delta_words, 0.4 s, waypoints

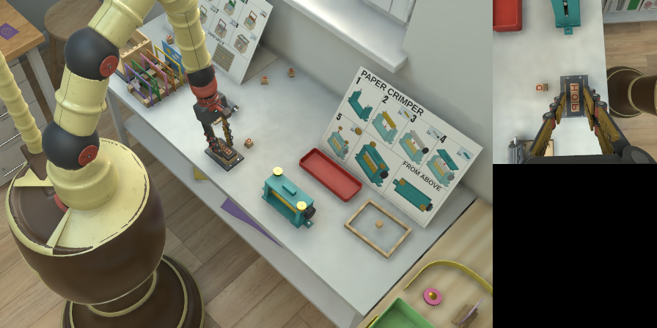R -72 1447 1063, 21 96 -21, -72 1 -69, 38. Camera 2254, 0 83 56, 100 0 0

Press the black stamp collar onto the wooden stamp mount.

R down 4 tipaway 0 close 9
